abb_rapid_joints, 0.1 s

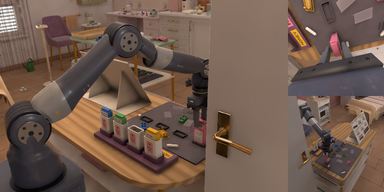R joints 20 62 48 0 70 -105, 638 -209 106, 0 0 -100, 100 -9 0, 38. Torso joints 543. Base. Camera -258 -742 647, 68 63 -38, 66 -75 -5
MoveAbsJ [19.9,62.4,47.6,0.2,70.1,-104.6], vmax, fine, tool0;
g_MoveTo 38.3;
Set_torso [542.8];
Set_base [0.0,0.0,0.0];

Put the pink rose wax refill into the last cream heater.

MoveAbsJ [19.9,62.3,47.7,0.1,70.1,-104.6], vmax, fine, tool0;
g_MoveTo 0.3;
Set_base [0.0,0.1,0.0];
